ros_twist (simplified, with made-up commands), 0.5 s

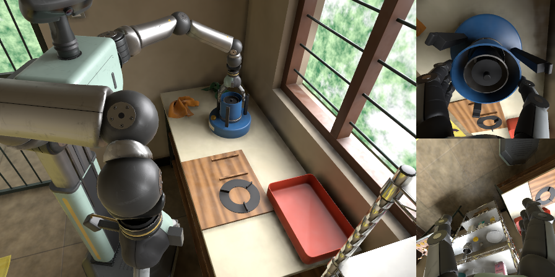R 434 -512 585, 0 0 -100, 0 100 0, 126, tips 0 -75 145, 23 74 147, 0 74 147, -23 74 147. L 525 594 197, 0 -1 -100, 100 3 0, 118, tips 0 68 145, 23 -64 147, 0 -67 147, -23 -63 147. Base. Camera 551 -708 1089, -9 73 -68, 99 12 1

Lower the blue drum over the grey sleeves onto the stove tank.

right_twist: {linear: {x: -0.001, y: -0.001, z: 0.000}, angular: {x: 0.00, y: 0.00, z: 0.00}}
right_gripper: {position: 0.126}
right_thumb: {thumb_x: 0.000, thumb_y: 0.000, thumb_z: 0.000}
right_index: {index_x: 0.000, index_y: 0.000, index_z: 0.000}
right_middle: {middle_x: 0.000, middle_y: 0.000, middle_z: 0.000}
right_ring: {ring_x: 0.000, ring_y: 0.000, ring_z: 0.000}
left_twist: {linear: {x: 0.001, y: -0.002, z: -0.014}, angular: {x: 0.00, y: 0.00, z: 0.00}}
left_gripper: {position: 0.103}
left_thumb: {thumb_x: 0.000, thumb_y: 0.000, thumb_z: 0.000}
left_index: {index_x: 0.000, index_y: 0.000, index_z: 0.000}
left_middle: {middle_x: 0.000, middle_y: 0.000, middle_z: 0.000}
left_ring: {ring_x: 0.000, ring_y: 0.000, ring_z: 0.000}
cmd_vel: {linear: {x: 0.000, y: 0.000}, angular: {z: 0.000}}
